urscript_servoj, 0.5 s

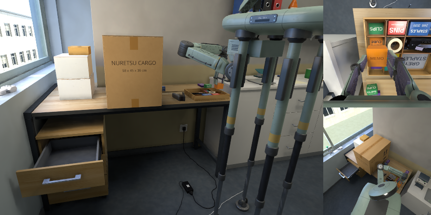R joints -29 107 83 124 -107 -86 -79, 543 -228 867, 1 0 -100, 30 95 0, 51. Torso joints 599. Base. Camera -552 1018 1194, 79 -51 -33, -53 -85 2
servoj([-0.4988, 1.8596, 1.4472, 2.1705, -1.8645, -1.5091, -1.3714])
rq_move(146)
set_torso([0.599])
set_base([0.000, 0.000, 0.0000])

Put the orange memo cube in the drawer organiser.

servoj([-0.4980, 1.8487, 1.4601, 2.2267, -1.8483, -1.4904, -1.4256])
rq_move(158)
